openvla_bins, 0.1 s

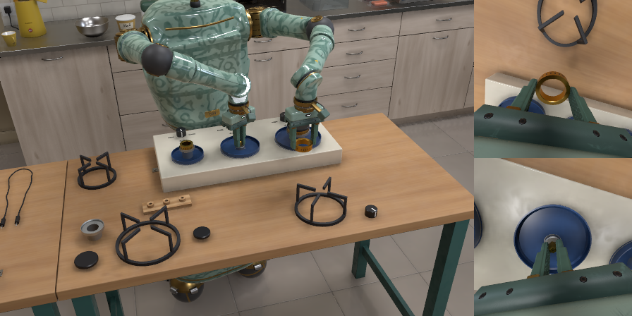R 9 -55 1707, 3 85 53, -75 37 -54, 13. L 206 -48 1543, 3 85 53, -95 19 -26, 58. Base. Camera 947, -4 -85 -53

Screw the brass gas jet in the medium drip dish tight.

128 128 128 129 162 149 0 128 128 128 128 128 128 107 128 128 128
